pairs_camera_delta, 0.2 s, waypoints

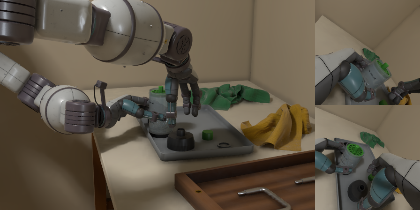R 66 26 1313, 1 96 28, 46 -26 85, 94, tips 21 1 154, 30 115 154, 6 115 155. L 3 23 1417, 97 20 15, 9 28 -96, 63, tips 22 -16 153, 30 -99 155, 7 -100 155. Camera 498, 0 -96 -29

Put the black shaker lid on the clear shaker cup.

R: position x=+0 y=+0 z=+0 rotation rx=-0.1 ry=+0.1 rz=+0.0 thumb thumb_x=+0 thumb_y=+0 thumb_z=+0 index index_x=+0 index_y=+0 index_z=+0 middle middle_x=+0 middle_y=+0 middle_z=-1 | L: position x=+0 y=+0 z=+0 grip=-14 thumb thumb_x=+3 thumb_y=-36 thumb_z=-8 index index_x=+0 index_y=+22 index_z=-3 middle middle_x=+0 middle_y=+12 middle_z=-2
